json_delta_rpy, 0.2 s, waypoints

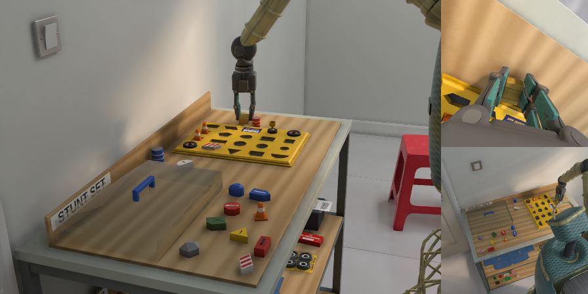R 777 -468 842, 0 0 -100, -99 -15 0, 33. Camera 295 1398 1512, 27 -88 -38, -96 -28 -3

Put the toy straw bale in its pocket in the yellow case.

{"arm": {"position": {"x": -1.6, "y": 3.3, "z": 47.4}, "rotation": {"roll": -0.2, "pitch": -0.1, "yaw": 0.8}, "grip": 0.22}}
